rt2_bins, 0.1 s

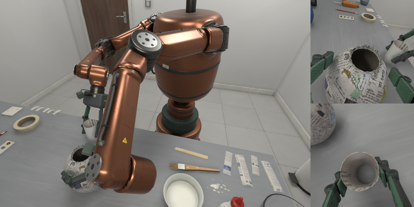R 664 134 56, 40 35 -85, 65 -76 0, 56. L 713 332 129, 38 -78 -50, -90 -44 0, 123. Camera 669 713 590, -42 -69 -59, -86 51 1

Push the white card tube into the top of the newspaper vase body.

0 129 128 141 128 128 128 161 128 128 128 128 128 128 35
